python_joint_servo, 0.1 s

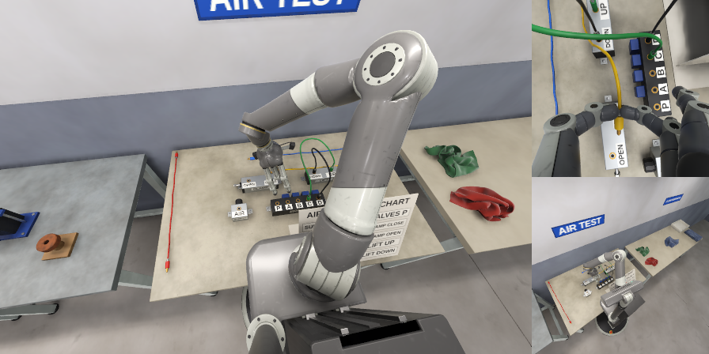R joints 35 38 58 123 -80 78 -131, 471 4 155, -6 -37 -93, -98 18 -1, 0, tips 0 -15 158, 30 94 176, 0 9 160, -30 95 177. Torso joints 843. Base. Camera 9 146 849, 54 -9 -84, -16 -99 0
arm.servo_j([0.608, 0.670, 1.010, 2.143, -1.395, 1.354, -2.289])
arm.gripper.move(0.000)
arm.move_thumb(0.000, -0.015, 0.158)
arm.move_index(0.030, 0.094, 0.176)
arm.move_middle(0.000, 0.009, 0.160)
arm.move_ring(-0.030, 0.095, 0.177)
torso.move(0.843)
base.move(0.000, 0.000, 0.000)

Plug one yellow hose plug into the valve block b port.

arm.servo_j([0.499, 0.653, 0.936, 2.172, -1.472, 1.496, -2.276])
arm.move_thumb(0.000, -0.001, 0.150)
arm.move_middle(0.000, -0.010, 0.147)
torso.move(0.842)
